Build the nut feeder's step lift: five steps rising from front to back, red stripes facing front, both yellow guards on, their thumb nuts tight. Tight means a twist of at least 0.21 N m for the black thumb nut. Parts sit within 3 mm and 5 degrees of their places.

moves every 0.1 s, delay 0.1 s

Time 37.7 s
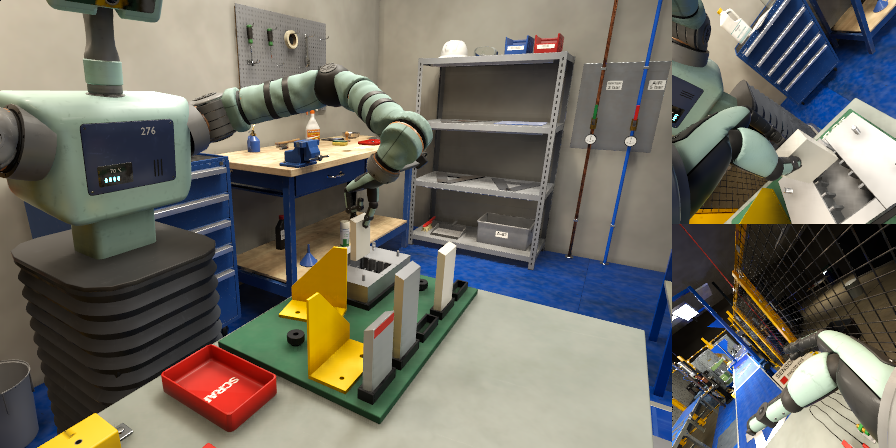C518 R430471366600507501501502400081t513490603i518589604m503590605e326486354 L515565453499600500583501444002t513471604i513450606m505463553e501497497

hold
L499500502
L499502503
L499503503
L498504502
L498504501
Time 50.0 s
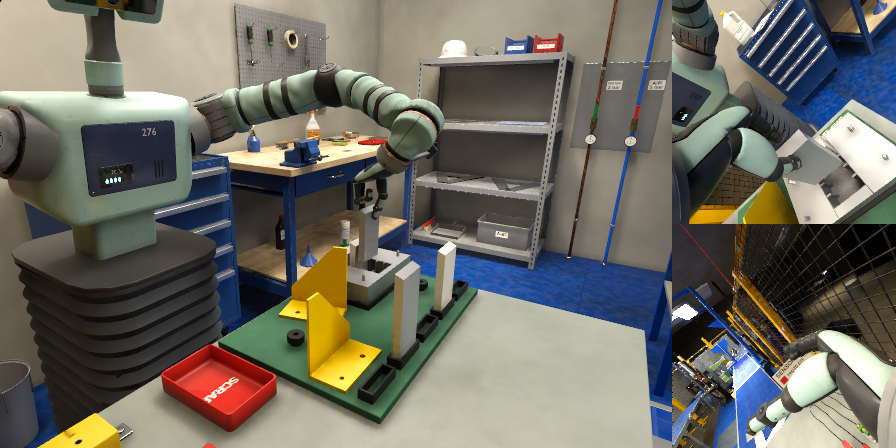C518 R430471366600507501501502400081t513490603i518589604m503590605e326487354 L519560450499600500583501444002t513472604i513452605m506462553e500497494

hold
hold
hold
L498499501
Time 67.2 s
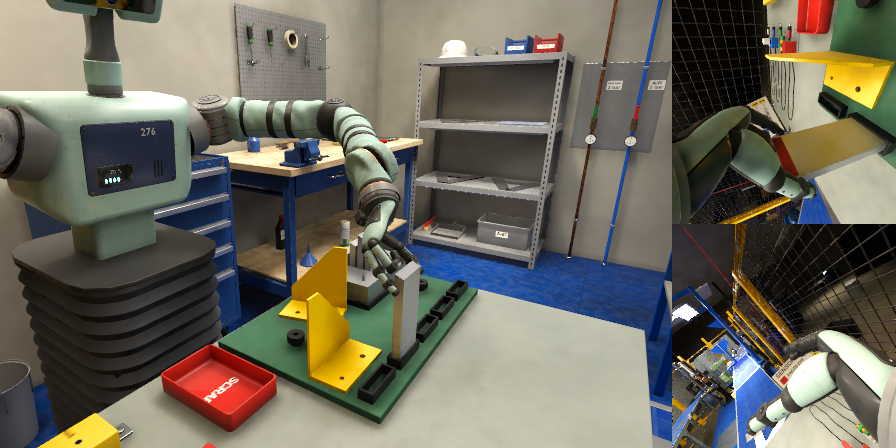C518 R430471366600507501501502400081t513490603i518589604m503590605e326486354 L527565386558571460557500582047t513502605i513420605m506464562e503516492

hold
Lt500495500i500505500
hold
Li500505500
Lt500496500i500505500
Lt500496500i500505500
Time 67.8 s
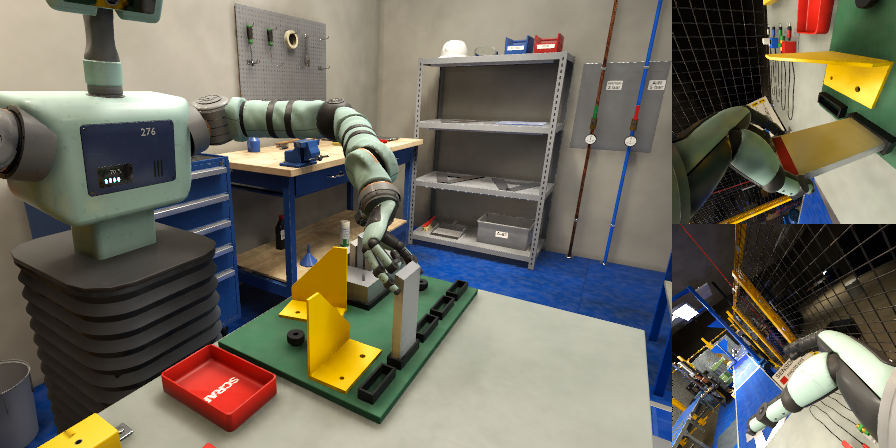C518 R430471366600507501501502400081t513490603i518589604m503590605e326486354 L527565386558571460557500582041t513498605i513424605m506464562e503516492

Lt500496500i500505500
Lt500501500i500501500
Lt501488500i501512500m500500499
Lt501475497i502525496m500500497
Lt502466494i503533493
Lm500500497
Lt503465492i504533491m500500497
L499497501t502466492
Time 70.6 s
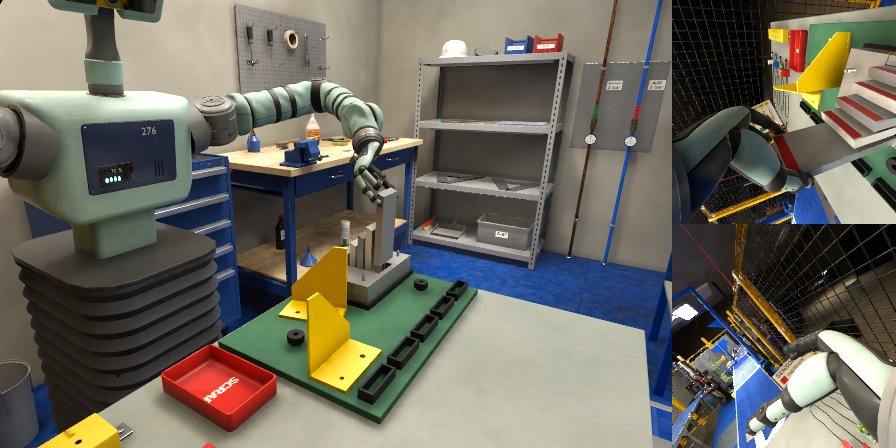C518 R431471367600507501501502400081t513490603i518589604m503590605e326486354 L527550445558571460557500582035t515493605i515430606m506463553e491503548

L497496501
hold
L497497501
L496499501
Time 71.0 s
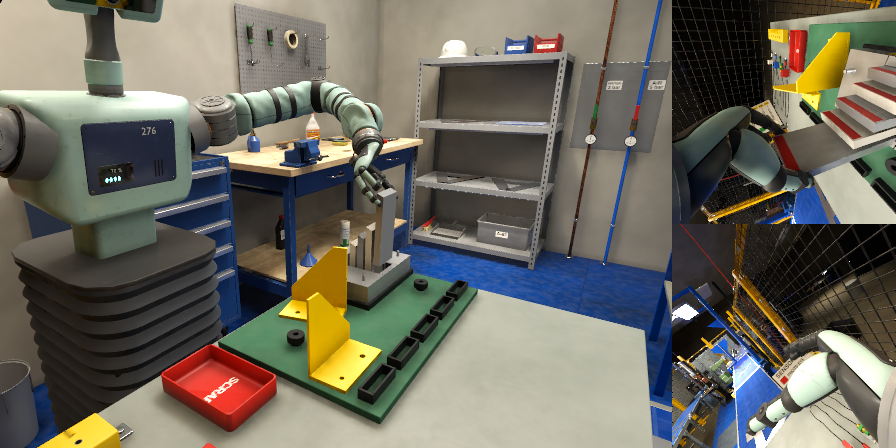C518 R431471367600507501501502400081t513490603i518589604m503590605e326486354 L527550445558571460557500582035t515493605i515430606m506463553e491503548

L495500501
L494500501
L494500502
L496501502
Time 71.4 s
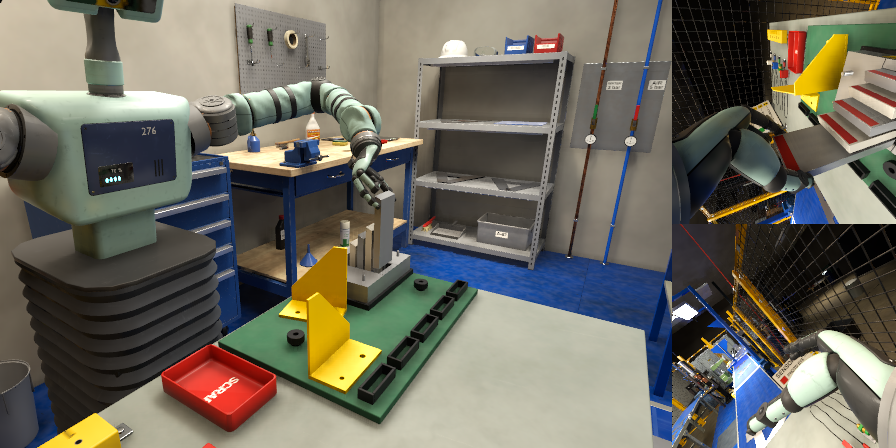C518 R431471366600508501501502400081t513490603i518589604m503590605e326486354 L526552446558571460557500582035t515493605i515430606m506463553e491503548

L498502501
L498502500
L498501500
L498503501
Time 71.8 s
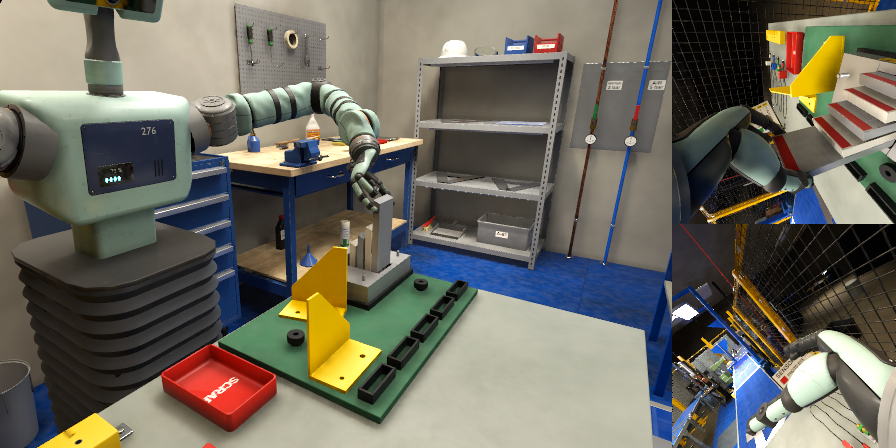C518 R431471367600507501501502400081t513490603i518589604m503590605e326486354 L525554446558571460557500582035t515493605i515430606m506463553e491503548

L498505500
L499496500
L499495501
hold
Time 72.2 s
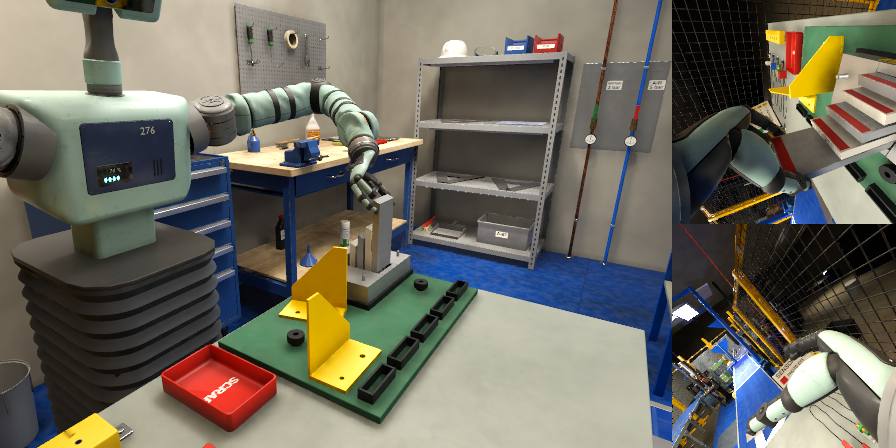C518 R430471367600507501501502400081t513490603i518589604m503590605e326486354 L525554446558571460556500583035t513494604i514430605m506463553e491504548

hold
hold
hold
L498493501
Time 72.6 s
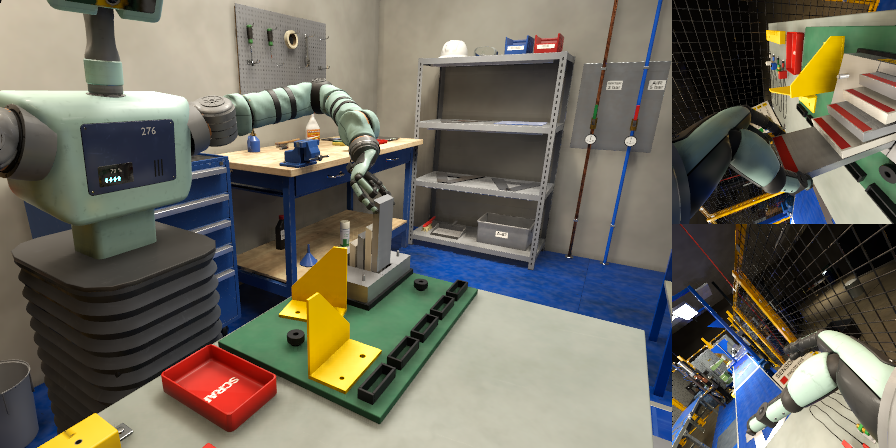C518 R430471366600507501501502400081t513490603i518589604m503590605e326486354 L525554446558571460557501582035t514494604i514430605m506463553e491504549

L498489500
L498489500
L498493501
hold
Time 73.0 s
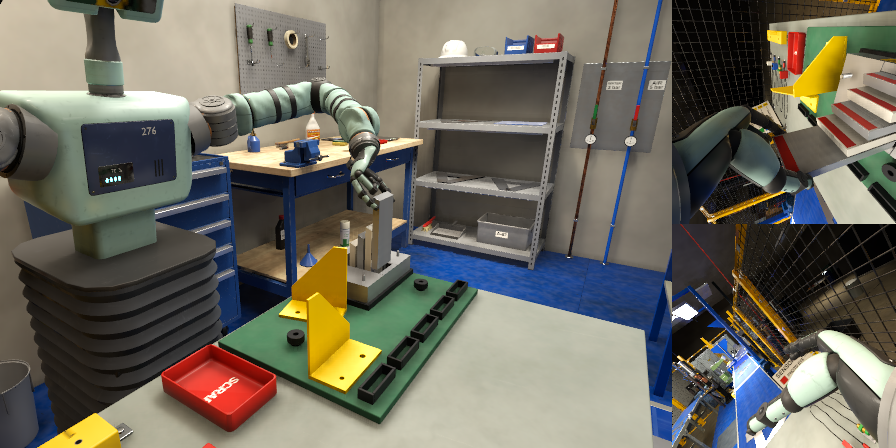C518 R431471366600508501501502400081t513490603i518589604m503590605e326486354 L525552446558571460557500582035t514494604i515430606m506463553e491503549

hold
hold
hold
L498496500
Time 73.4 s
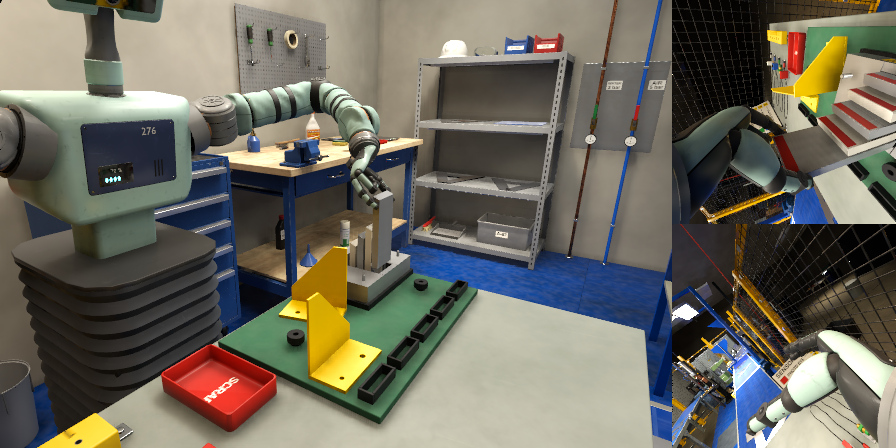C518 R431471367600507501501502400081t513490603i518589604m503590605e326486354 L525552446558571460557500582035t514494604i515430606m506463553e491503549

L497495500
L497495500
hold
hold
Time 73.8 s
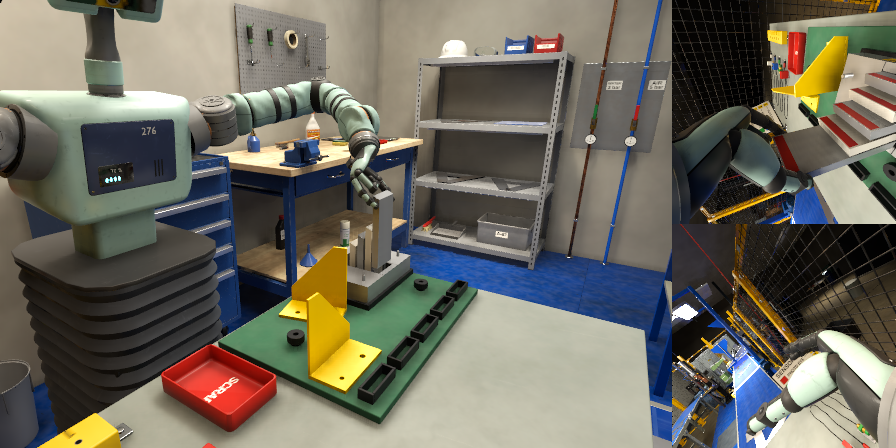C518 R431471366600507501501502400081t513490603i518589604m503590605e326486354 L525551446558571460557500582035t514494604i515430606m506463553e491503549

L498497500
L499499499t501465492
L499500499
L499501500
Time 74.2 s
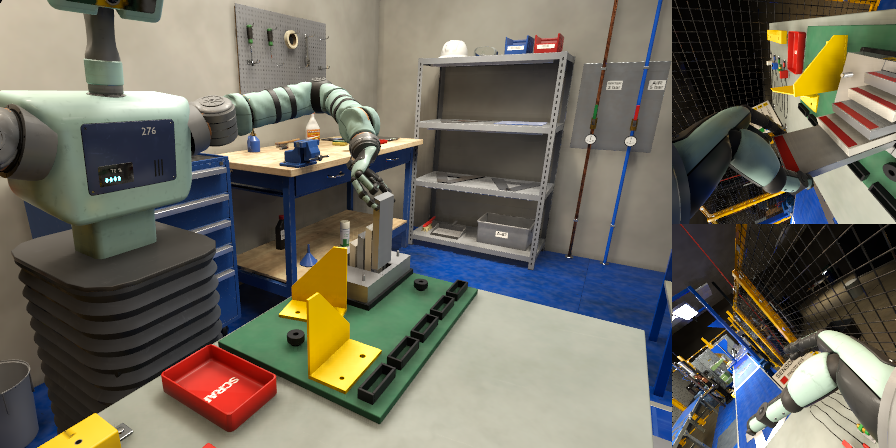C518 R431471367600507501501502400081t513490603i518589604m503590605e326486354 L525552445558571460557500582035t515494604i515430606m506463553e491503548

L498501500
L497501500
L497502501
L497502501
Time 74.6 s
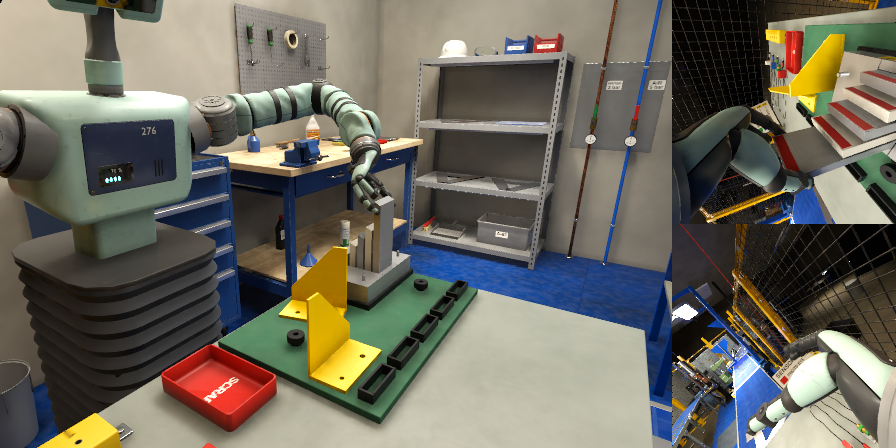C518 R431471367600507501501502400081t513490603i518589604m503590605e326486354 L526554445558571460557500583035t515494604i515430606m506463553e492504548

L498501501
L498502501
L498502501
L498501500
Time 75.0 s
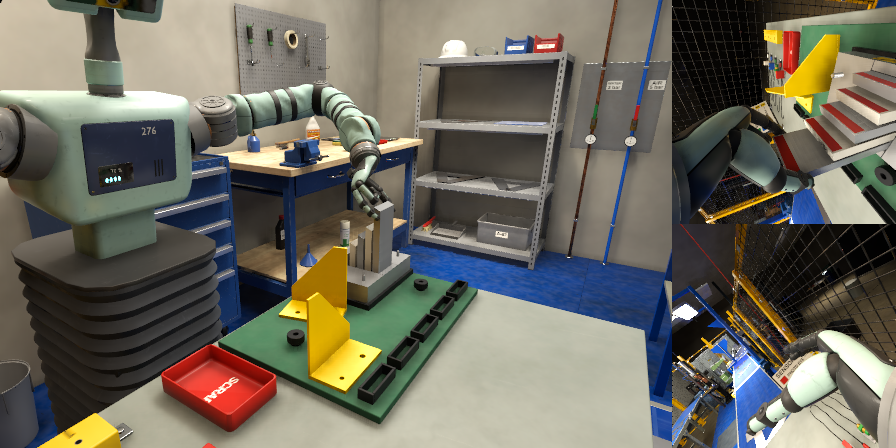C518 R431471366600507501501502400081t513490603i518589604m503590605e326486354 L526557445558571460557500582035t515494604i515430606m506463553e492505548

L498501500
L498501501
L498501501
L497502501
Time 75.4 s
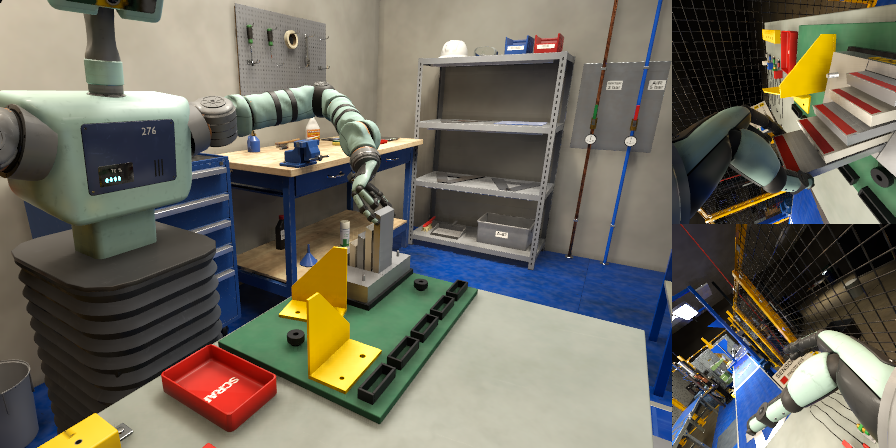C518 R431471366600507501501502400081t513490603i518589604m503590605e326486354 L526559445558571460557500582035t515494604i515430606m506463553e493506547

L497502501
L498501500
L498501500
L498501501
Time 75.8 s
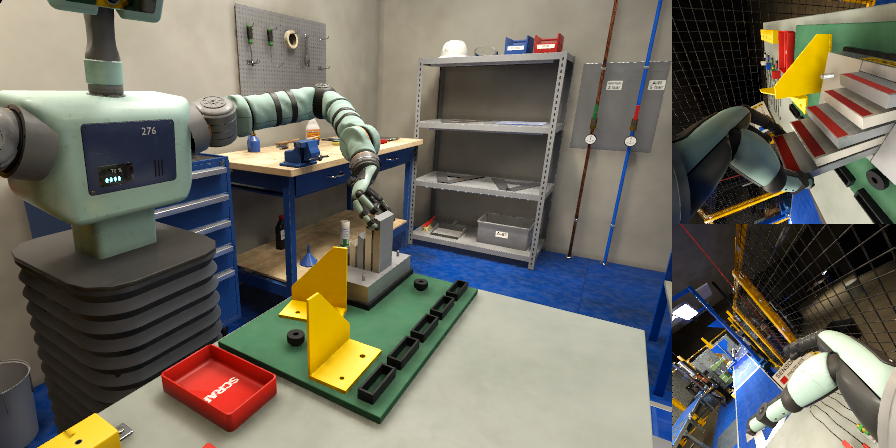C518 R431471367600507501501502400081t513490603i518589604m503590605e326486354 L526562445558571460557500582035t515494604i515430606m506463553e493507547

L498499501
hold
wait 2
L499499500t500475497i500523496
Lt500493500i500507500
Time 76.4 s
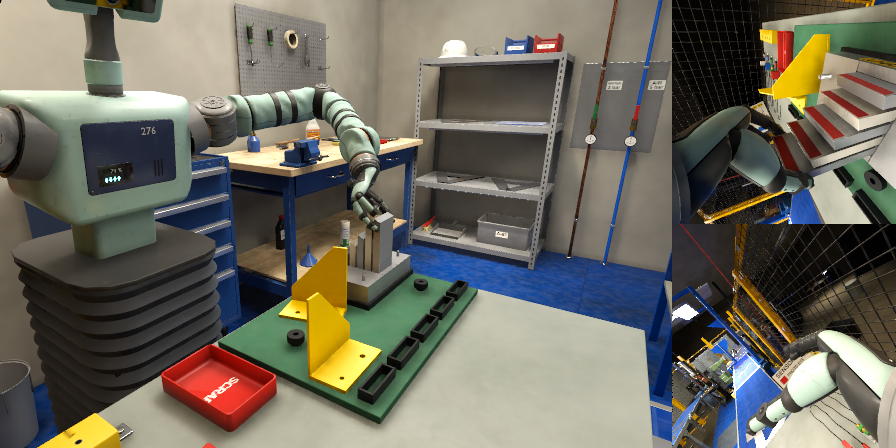C518 R430471366600507501501502400081t513490603i518589604m503590605e326486354 L526563445558571460557500582035t515494604i515430606m506463553e493507547

L498497501t501501500i501499500
L497496501t501501500i501499500
L494492504t500501500i500498500
L489488507t500501500i500498500
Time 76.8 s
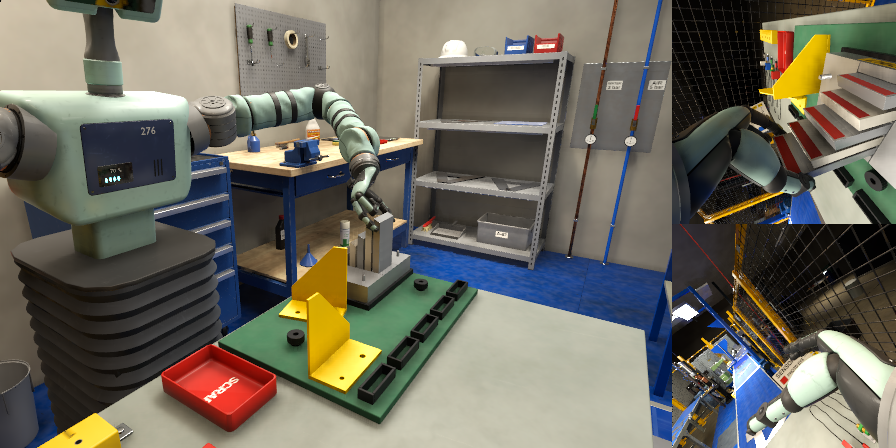C518 R430471366600507501501502400081t513490603i518589604m503590605e326486354 L525562445558571460557500582038t515497604i515428606m506463553e493507547

L487486508t500506500i500494500m500500502
L488487507499501501500t499507500i499491500m500500505
L493492504t498504500i498494500m500502506
L497497501500500500500m500501506
